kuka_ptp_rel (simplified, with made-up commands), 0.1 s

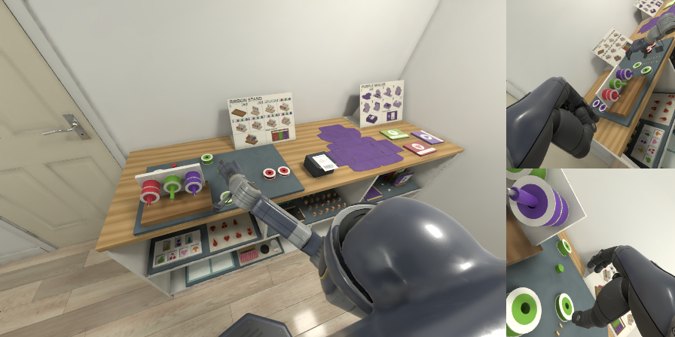R joints 57 27 -75 106 -17 -55 21, 580 -235 127, 51 -34 -79, 86 17 49, 75, tips 15 2 124, 24 92 126, 6 92 125, -10 40 66, -22 39 60. L joints 69 66 -28 87 104 -103 -38, 438 344 348, 24 -35 -91, -52 74 -42, 0, tips 21 -44 80, 18 -47 124, 6 -44 74, -10 -40 66, -22 -39 60. Torso joints 585. Base. Head -33 42. Camera 103 -44 632, 62 -40 -67, -54 -84 0

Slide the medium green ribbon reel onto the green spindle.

R: PTP_REL {A1 -1.00, A2 3.41, A3 2.90, A4 -2.31, A5 6.64, A6 -1.95, A7 -0.93}
R: GRIP(75.2)
